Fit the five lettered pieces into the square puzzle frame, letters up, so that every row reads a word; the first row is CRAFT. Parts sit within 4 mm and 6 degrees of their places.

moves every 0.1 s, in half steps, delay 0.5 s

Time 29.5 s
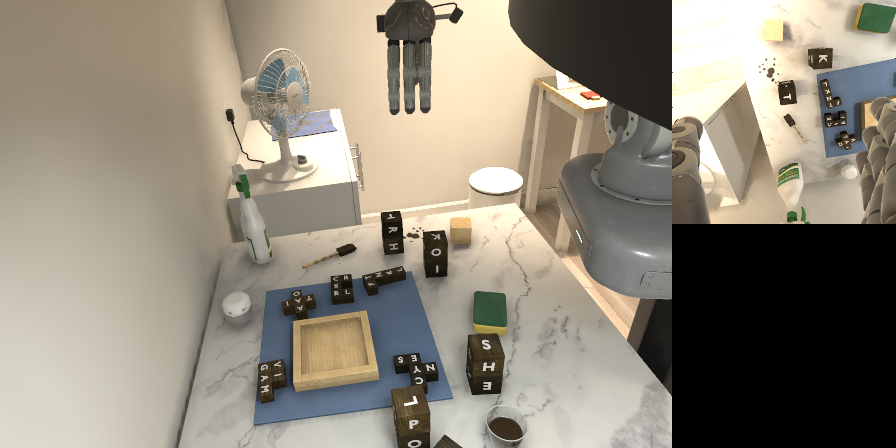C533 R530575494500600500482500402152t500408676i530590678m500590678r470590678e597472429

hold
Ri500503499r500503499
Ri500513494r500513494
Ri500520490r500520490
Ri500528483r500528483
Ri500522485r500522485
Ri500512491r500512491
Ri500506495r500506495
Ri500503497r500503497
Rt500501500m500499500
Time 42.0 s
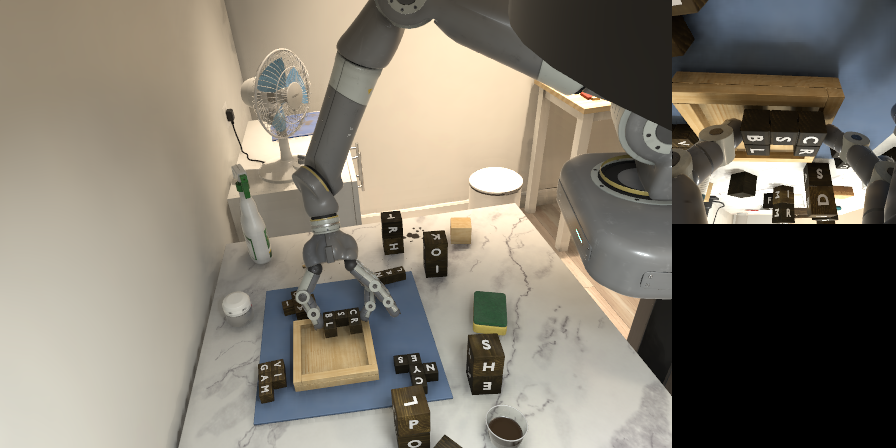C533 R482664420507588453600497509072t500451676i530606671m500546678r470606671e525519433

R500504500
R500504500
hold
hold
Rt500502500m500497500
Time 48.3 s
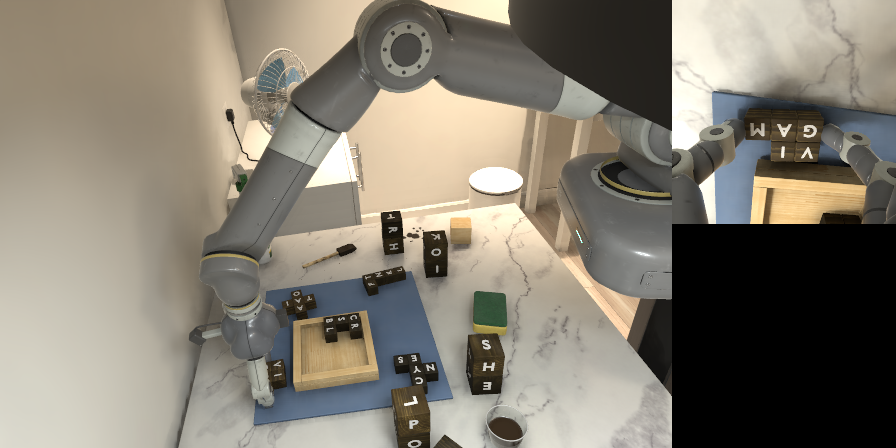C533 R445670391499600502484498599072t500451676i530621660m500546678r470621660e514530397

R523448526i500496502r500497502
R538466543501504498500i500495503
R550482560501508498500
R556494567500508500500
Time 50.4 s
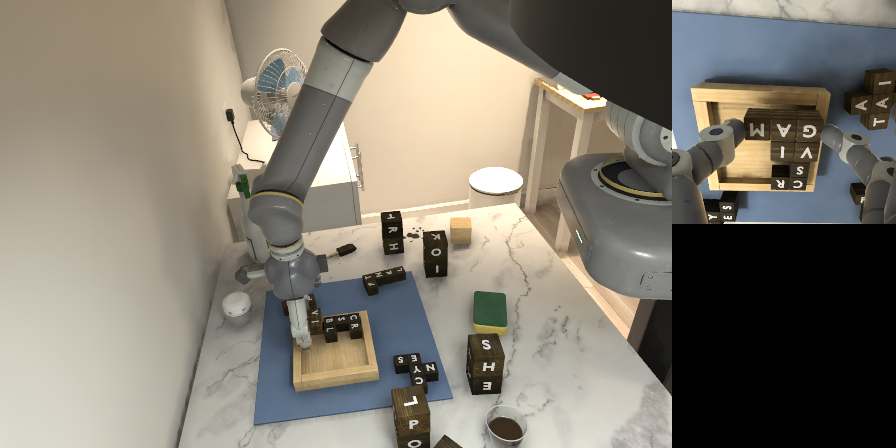C533 R463659412500600502492498600072t500451676i530605671m500546678r470609669e524512410

R500512500
R499510502502502501500
R499506502
R500502500500500500500
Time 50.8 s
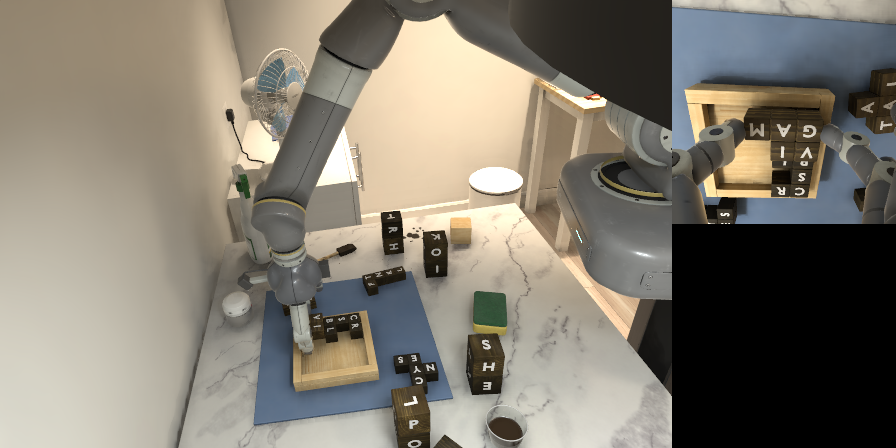C533 R464662412500600502492498600072t500451676i530605671m500546678r470609669e523513410

hold
hold
Rt500502500m500497500
R500498500t500501500m500500501
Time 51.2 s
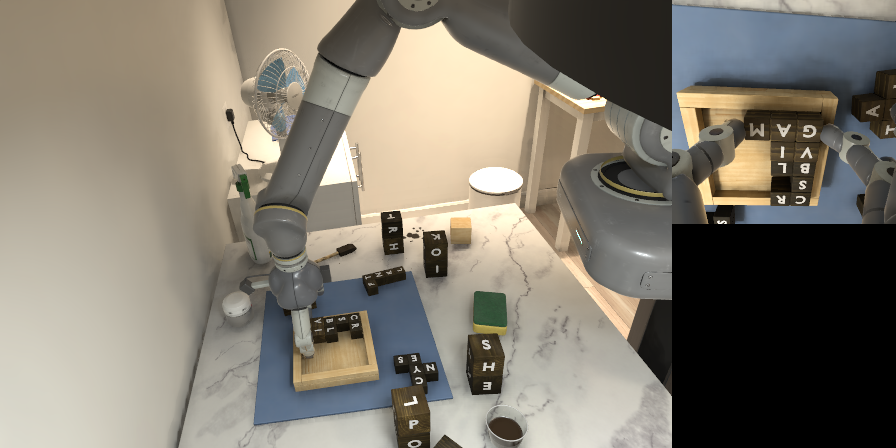C533 R464665413500600503493497600072t500451676i530605671m500546678r470609669e522515409

Rt500498500m500502500
Rt500497500m500502500
Rt500495500m500503499
Rt500494500i500505497m500506500r500504497
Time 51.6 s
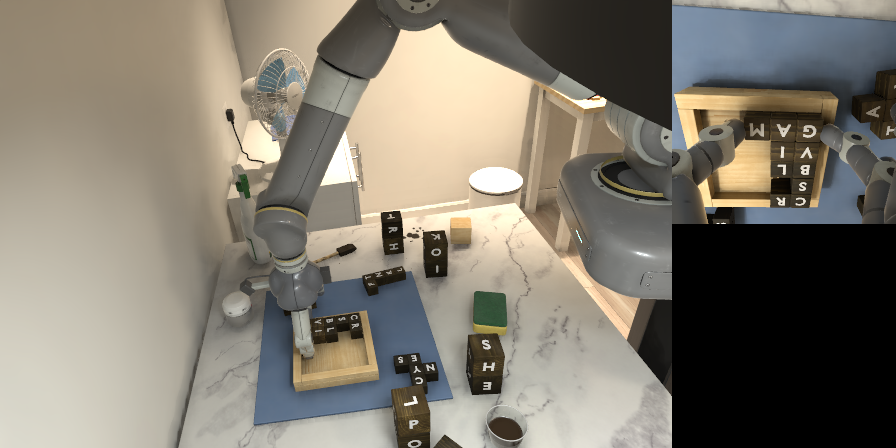C533 R464665413500600503493497600072t500451676i530605671m500546678r470609669e522516409

Ri500512492r500510493
Ri500514490r500512491
R500494500t500499500i500513491r500511492
R500486500i500508493r500507494
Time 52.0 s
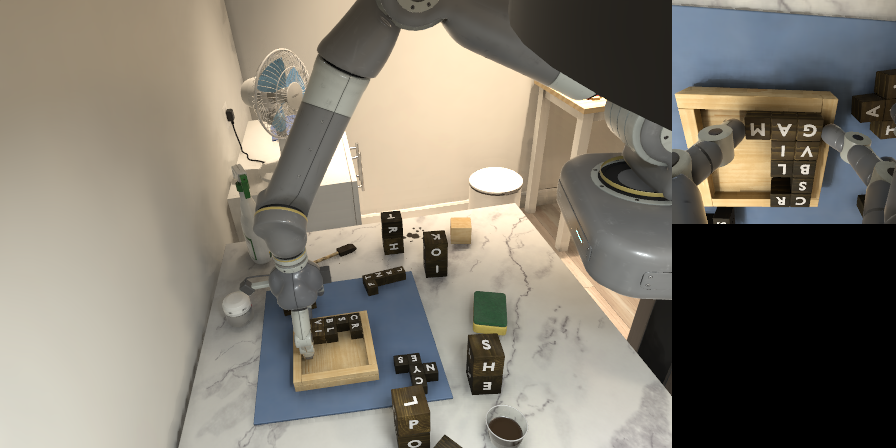C533 R464665413500600503493497600075t500449676i530605671m500548678r470609669e522515409

R503476499i500505496
R508468497r500502498
R525474489500500504500r500503497
R546488481501500507500i500501499
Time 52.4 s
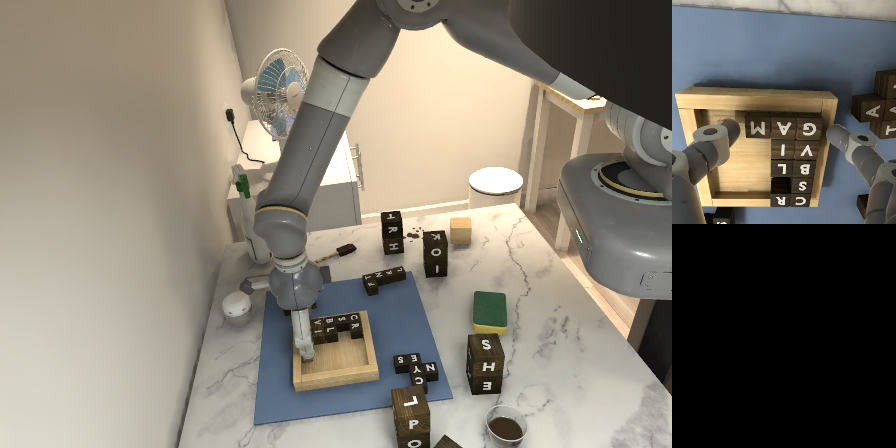C533 R464665413500600503493497600086t500444676i530615664m500553678r470617664e522515409

R566496470500502511500
R583500463500502515500
R593500459502502516500r500504496
R597500456502502516500
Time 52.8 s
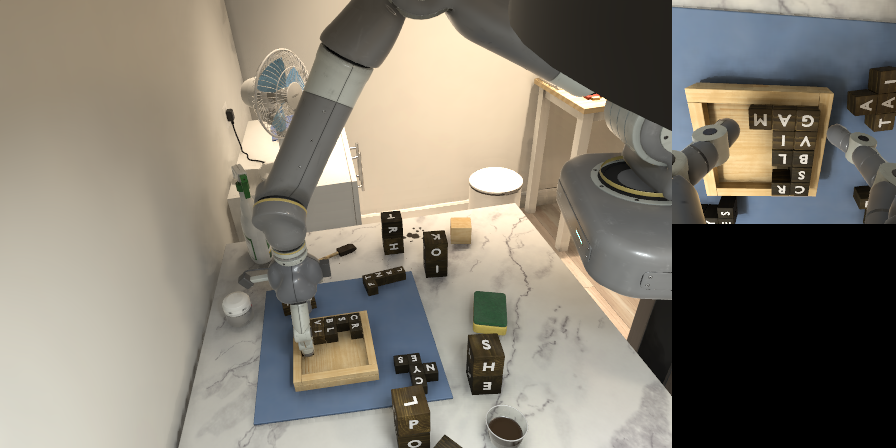C533 R465660412500600503493497600086t500444676i530624657m500553678r470622659e524511409

R597500456500502515500
R597502456500502515500
R593502459502502516500
R585502462502502514500e528494418
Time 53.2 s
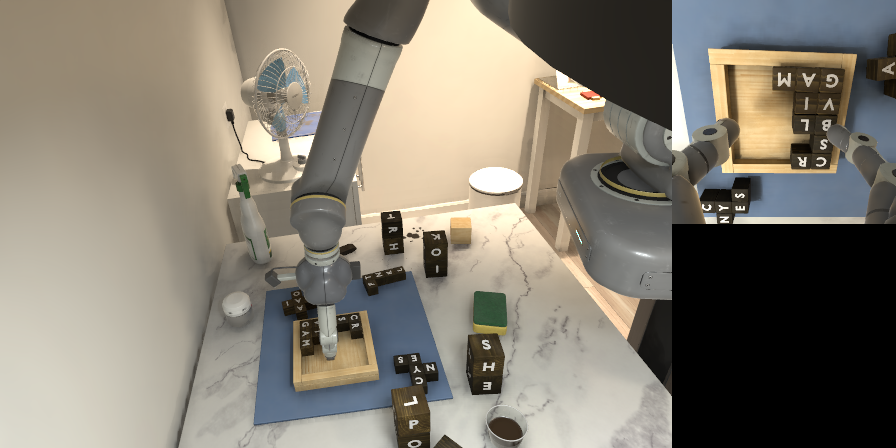C533 R478658406491600503494496600086t500444676i530625657m500554678r470622659e531502404

R569510469501502512500e513508431
R547522479500500509500e492524450
R524526491e482528468
R508522497e482524486
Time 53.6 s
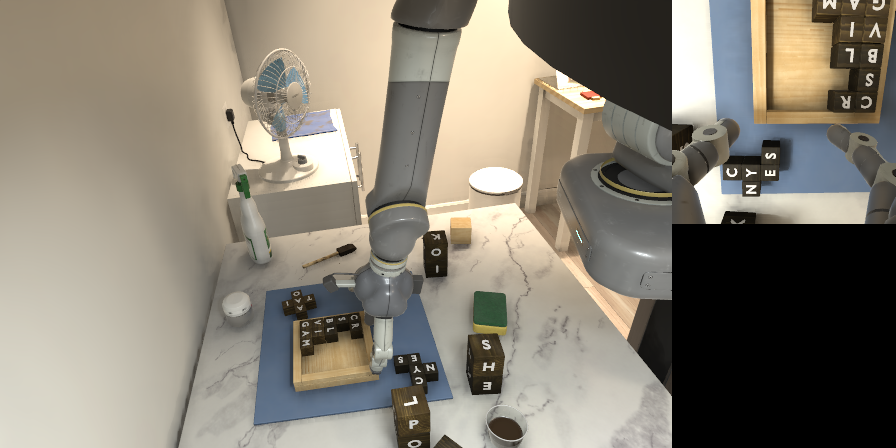C533 R500658396478598504496496600086t500444676i530625657m500554678r470622659e539495390

R503514499
hold
hold
R503504499497500501500
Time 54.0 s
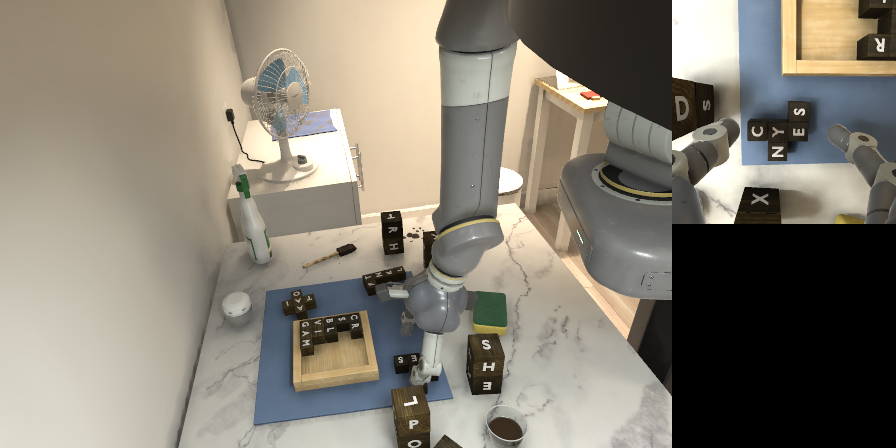C533 R515661389469595505497494600086t500444676i530625657m500554678r470622659e541497376

R504506500496500500500
R504510502496498500500
R502516501496498500500
R502520501
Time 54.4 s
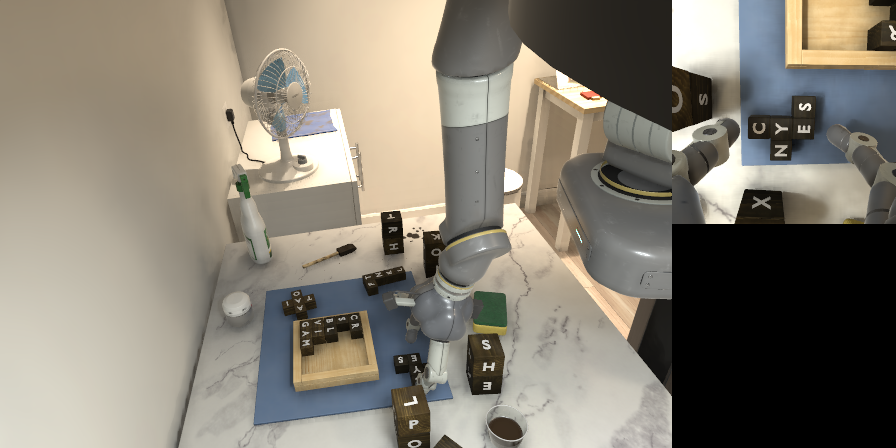C533 R516664389469595505497494600086t500444676i530625657m500554678r470622659e539500373

R502520501
R500514500
R500508500
hold
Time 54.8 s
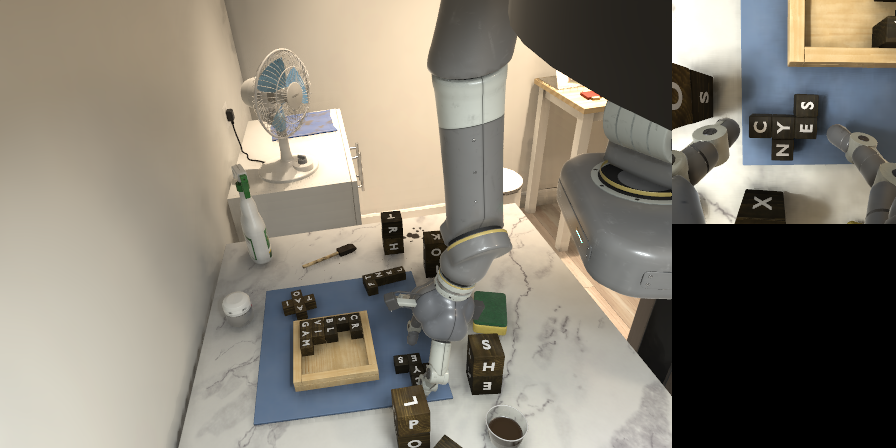C533 R516665389469595502497496600086t500444676i530625657m500554678r470622659e536501376

hold
hold
Rt500509500m500492500r500502498
R500502500t500512500m500488500
